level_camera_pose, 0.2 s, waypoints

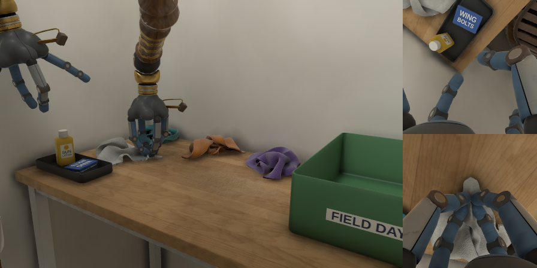R -164 314 1028, 0 100 0, -83 -1 -56, 8, tips 0 -13 179, 14 3 179, 1 15 179, -16 0 180. L -410 132 834, 14 97 22, 75 4 -66, 41, tips 0 30 179, 146 0 158, 0 -30 179, -144 0 160. Base. Camera 339, 0 25 97, 100 0 0
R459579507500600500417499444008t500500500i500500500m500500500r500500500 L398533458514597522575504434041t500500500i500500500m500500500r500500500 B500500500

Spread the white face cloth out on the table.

R463574504500600500414499448000t500524484i467497476m499467476r535500475 L398533458514597522575504434039m500499500r497500497
